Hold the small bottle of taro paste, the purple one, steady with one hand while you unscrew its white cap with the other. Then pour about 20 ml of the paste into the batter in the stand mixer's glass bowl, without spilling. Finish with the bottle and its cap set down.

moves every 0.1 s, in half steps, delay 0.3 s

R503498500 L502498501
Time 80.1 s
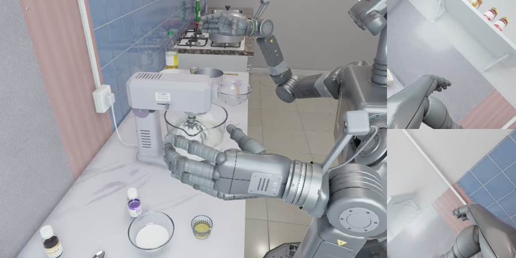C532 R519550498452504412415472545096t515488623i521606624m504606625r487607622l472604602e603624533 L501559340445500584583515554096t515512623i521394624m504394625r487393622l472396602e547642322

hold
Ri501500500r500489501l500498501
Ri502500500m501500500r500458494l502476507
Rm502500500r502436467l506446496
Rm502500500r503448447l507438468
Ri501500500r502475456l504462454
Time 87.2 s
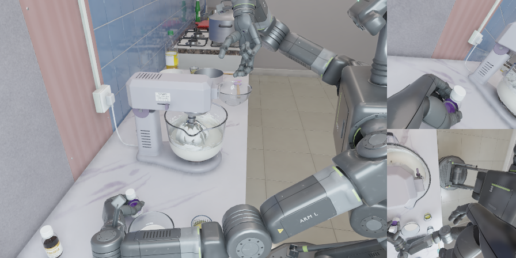C532 R524564441448553432565575509059t515510624i524584625m506584625r490540566l479539560e572563516 L453654398550542576584500445022t518476624i522441625m504436625r487437622l472442609e525629350

R502500497 L503494502
R500512480502504494500 L506474502499500502500
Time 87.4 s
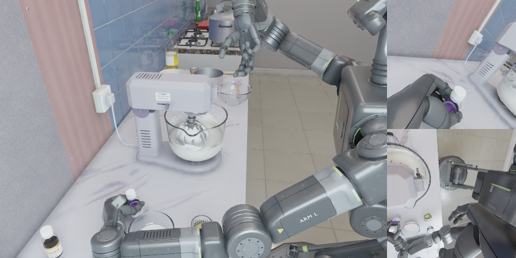C532 R524564440448553432565576509059t515510624i523584625m506584625r490540566l479539560e572563516 L453654398550542576584500445023t518476625i521440625m504436625r488437621l472442609e525629350

R494526461506508489500 L512450501499498504500
R492536447511512486500 L524434501498496509500t498472491
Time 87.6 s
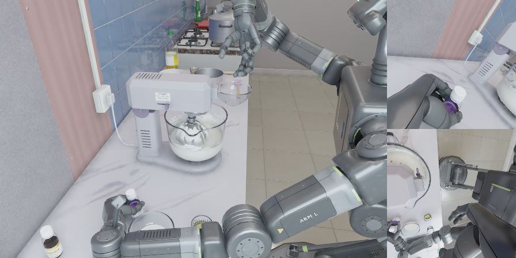C532 R524564441448553432565576509059t515510624i523584625m506584625r490540566l479539560e572563516 L453654398550542576584500445023t518476625i521440625m504436625r487437621l472442609e525629350

R490540443511514486500 L539430504498494513500t498473491m500509497r501505498
R489544442512514484500 L552432507495490516500t499468488i499515494m500511496r501506498
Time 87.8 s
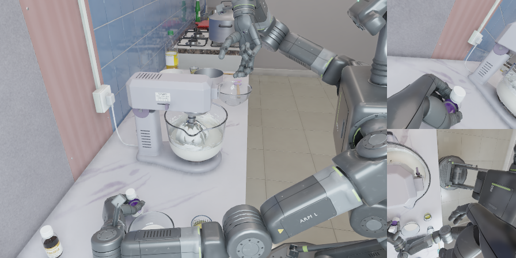C532 R524565439448554433566575509059t515510624i524584625m506584625r490540566l479539560e571563515 L453653399550543576584500445023t517476625i521440625m504436625r487437622l472442609e526630350

R484552441513516482500 L567440510493488522500t500465486i499517493m501512495
R481560438513518482500 L580448513492486527500m501512495
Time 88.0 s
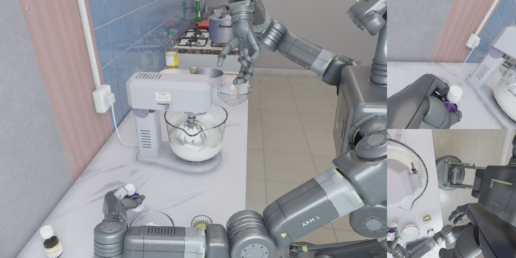C532 R522569434449558437570571509059t515510624i524584625m506584625r490540566l479539560e568562511 L454646399547545576584502446021t517475624i521442625m504436625r487437622l472442609e529634348

R477566438516522482500 L590454513492484531500i500518493r501507498
R474568441517522480500 L595458514490484533500e576556485
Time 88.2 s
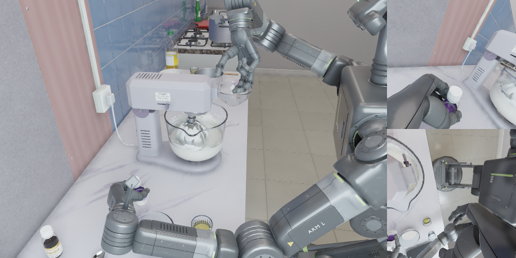C532 R521574428449564442574567508059t515510624i523584625m506584625r490540566l479539560e565561506 L459640399542548577586506449020t517474624i521442625m504436625r487437622l472442609e534640346

R474564448518524483500 L596462515490484533500
R474562455516524485500e480496430 L595464517492484531500e542524494
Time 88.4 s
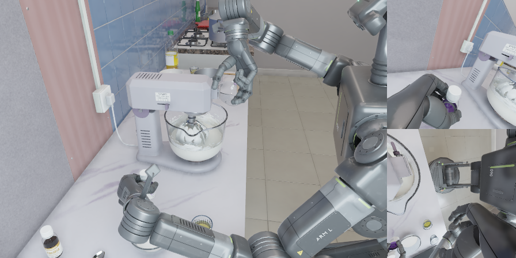C532 R518582420450571450580560506059t515510624i524584625m506584625r490540566l479539560e560562496 L468634401531556577588514455019t517473624i520442625m504436625r487436622l472442609e545650342

R477554468515522486500e488486439 L595462517490484533500e566536492
R480542477513518490500e496484449 L591460516492484531500
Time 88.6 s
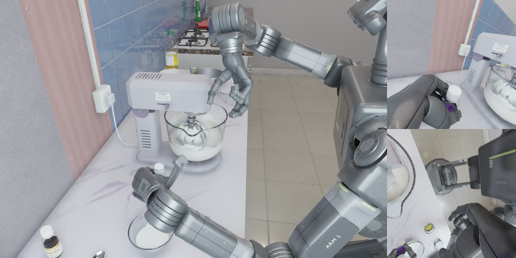C532 R516588416452576457583555504059t515510624i524584625m506584625r490540566l479539560e558562492 L475632401522560577589520458019t517474624i521442625m504436625r487436622l472442609e549652341

R486528485509514492500e497486458 L578458513494488525500
R492522491506510495500e498490469 L560466510494492518500
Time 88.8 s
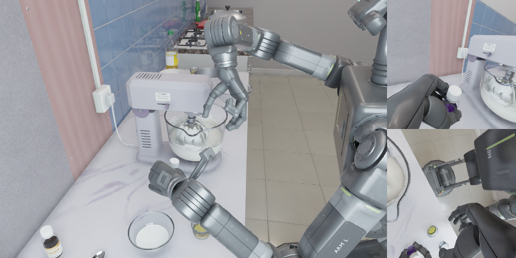C532 R513595411453581466587550500059t515510624i523584625m506584625r490540566l479539560e556562485 L484629403511565575588529463019t517474624i522442625m504436625r487436622l472442609e556657340

R495512496504506498500 L534480508497496510500t498466486i498516493r501508497
L514490505
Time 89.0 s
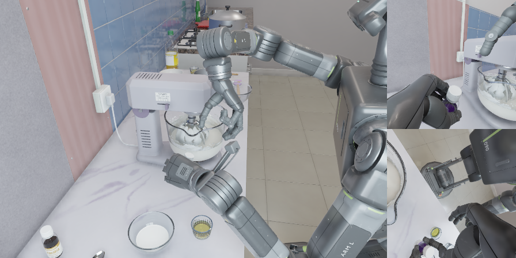C532 R511600409455585473589546496059t515510624i523584625m506584625r490540566l479539560e555560479 L492625404498568573587538467019t517474624i522442625m504436625r487436622l472442609e562660340

hold
hold
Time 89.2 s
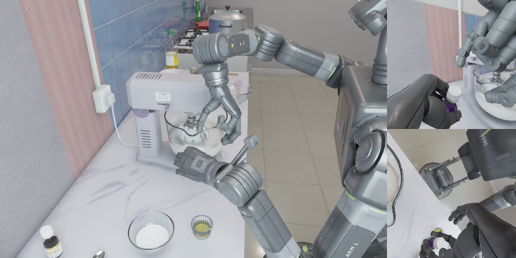C532 R509603408456587478590544494059t515510624i524584625m506584625r490540566l479539560e555559475 L499621405490569571585544470019t517474624i522442625m504436625r487436622l472442609e565662340

hold
hold
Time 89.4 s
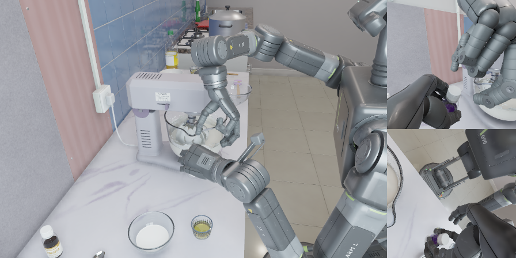C532 R509603408456587479590544493059t515510624i523584625m506584625r490540566l479539560e555559475 L500621405489569572585544470019t517474624i521442625m504436625r487436622l472442609e565662340

R498500496500508497500t500503500i500497500m500497500
R493504490499516494500t500506500i500495500m500495500
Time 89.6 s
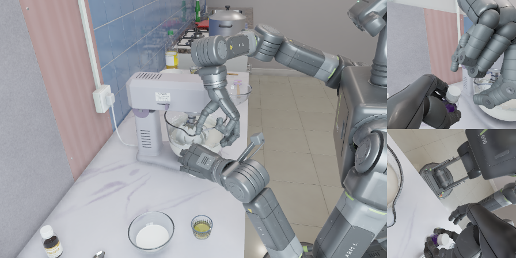C532 R509603408456587479589544493059t515510624i523584625m506584625r490540566l479539560e555559475 L500621405490569572585544470019t516474624i520442625m504436625r487436622l472442609e565662340

R491510486500520493500m500495500
R490510487502520491500t500505500i500495500m500495500
